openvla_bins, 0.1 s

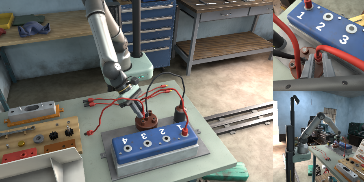R 22 96 954, 55 81 19, -54 52 -66, 15. Base. Camera 819, -1 -79 -61

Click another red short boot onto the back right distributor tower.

129 131 130 128 128 128 1 128 128 128
